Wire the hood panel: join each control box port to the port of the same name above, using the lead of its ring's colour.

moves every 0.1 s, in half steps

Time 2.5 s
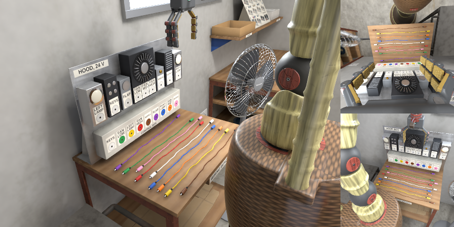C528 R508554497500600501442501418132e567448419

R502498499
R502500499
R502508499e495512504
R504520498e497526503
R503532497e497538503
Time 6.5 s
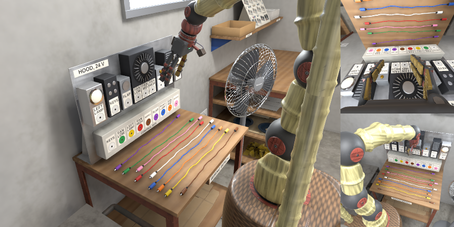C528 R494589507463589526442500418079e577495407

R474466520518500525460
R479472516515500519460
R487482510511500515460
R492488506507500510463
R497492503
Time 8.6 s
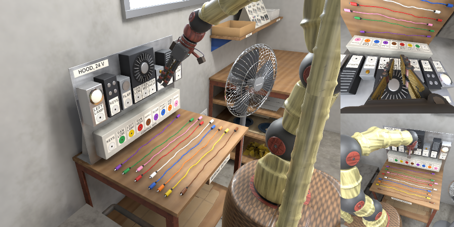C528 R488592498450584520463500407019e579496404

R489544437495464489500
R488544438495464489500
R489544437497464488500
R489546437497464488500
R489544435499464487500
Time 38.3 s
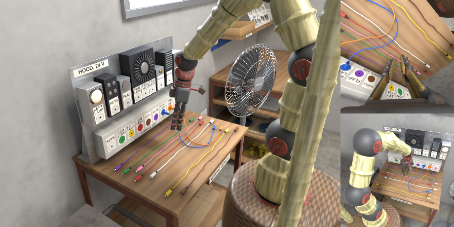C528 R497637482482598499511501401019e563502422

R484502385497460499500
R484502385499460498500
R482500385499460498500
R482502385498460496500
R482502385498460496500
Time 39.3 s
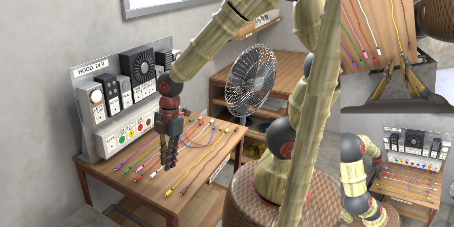C528 R488640423492599492573500431019e568500407

R492514447498476501500
R497520473498486501500
R498522490498494501500
R501514497498498501500
hold
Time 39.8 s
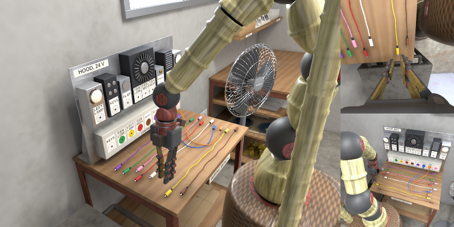C528 R486645416493599491581500441019e563502407

hold
hold
hold
R503498503
hold
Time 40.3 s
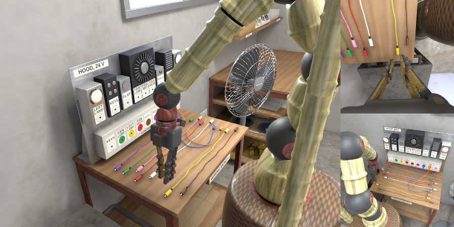C528 R487645416493599490581500441019e563502407

hold
R503496501
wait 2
R504510505
R509524509500498500500
R515542513e462508513
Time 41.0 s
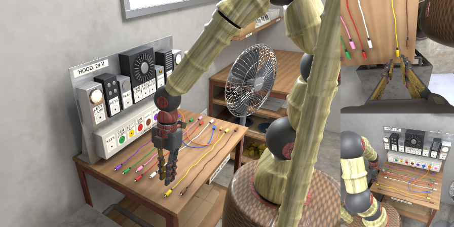C528 R487648417493599490581500441019e561502408

R516550517
R515548515500498500500
R511538510
R507528506
R506522504
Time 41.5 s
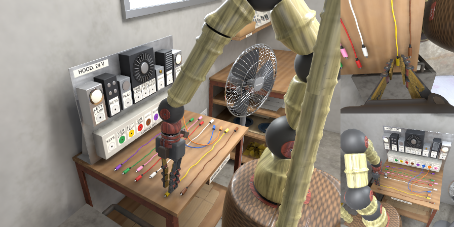C528 R490660420493599490582500442019e553505411

R505518502
R503514503
R503512501
R503510501
R504506500
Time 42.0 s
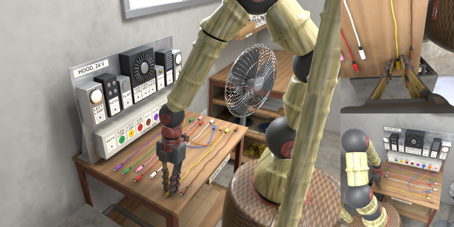C528 R490663420493599490582500442020e549507412

hold
R504502500500500500481
hold
hold
hold
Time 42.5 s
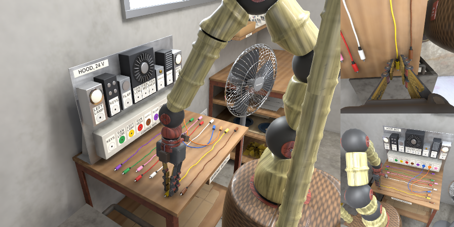C528 R490664420494599490581499442014e549507412

hold
R501500502
hold
hold
hold
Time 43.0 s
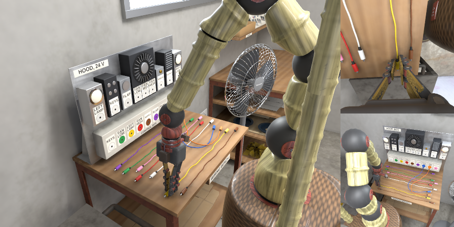C528 R490664420494599490581499442011e549507412

hold
hold
R503482501
R503462501
R503444501501504502500
R502436504500510500500
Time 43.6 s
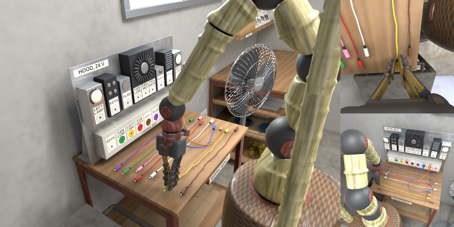C528 R490656421492599491580501440011e555505410

R497440517498520501500
R490446533498528501500
R484452549498534501500
R480452559500538500500
R480452564500538500500
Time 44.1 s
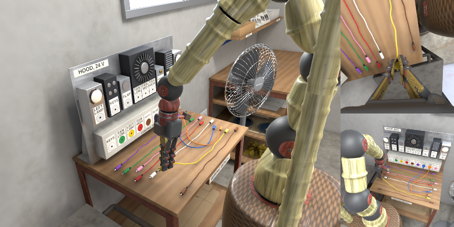C528 R486643432489599492561500420011e563501410

R480452564500538500500
R480452564501538502500
R482454563501538502500
R480454564501538502500
R480454564501538502500
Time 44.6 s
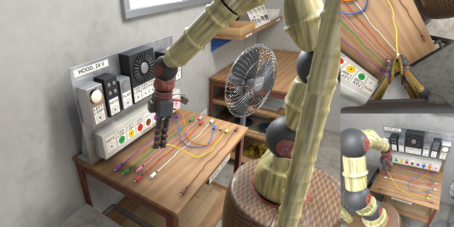C528 R480631448486599495530500405011e564499412

R478452564501538502500
R480454564501538502500
R481456565501538502500
R479460566501538502500
R479466566501538502500
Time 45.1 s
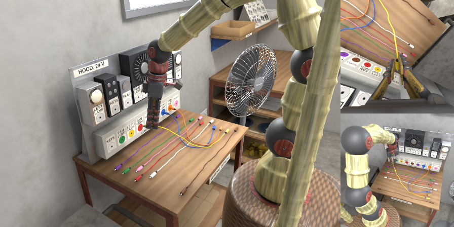C528 R474620465484599500496500400011e562499415

R478476564502538504500
R482498552502538504500
R485522540501538502500
R486544528503536501500
R487560519503536501500
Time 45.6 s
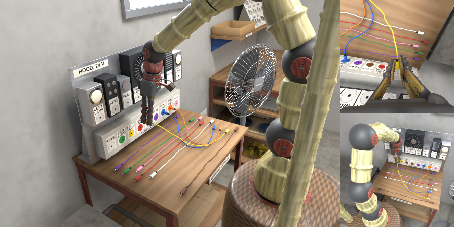C528 R469625476484598506463500407011e555501421

R482568514503536503500
R480568513502534504500
R479566516501526502500
R477562517501516502500
R477550517501508502500
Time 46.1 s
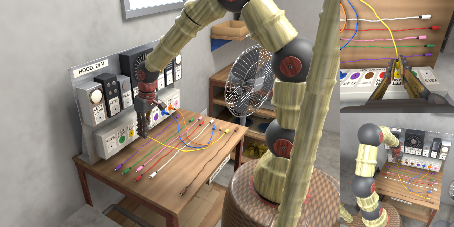C528 R463643481485598511442500418011e542508428

R476534520
R481516517
R486506513
R492500506
R495498504
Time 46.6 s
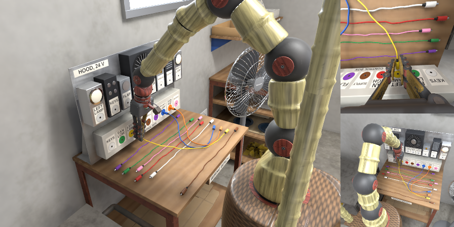C528 R458647484484598511442500419011e536511432

R497496503
R499496503
hold
R503498501
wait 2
R499496503
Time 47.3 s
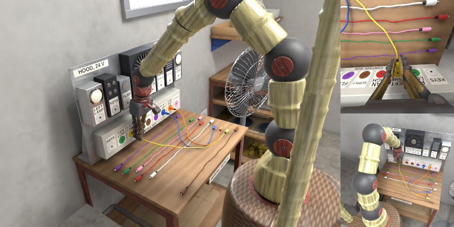C528 R457647484484598511442500419011e536512432

R494496507
R492498508
R492498508
R492496508
R492494508
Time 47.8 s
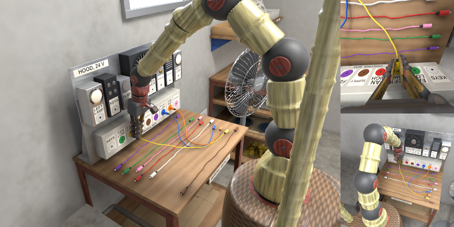C528 R455647486484598511442500419011e534513434

R492494508
R489492509502500504500
R484490514502500505500
R483488516505502506500
R480486518
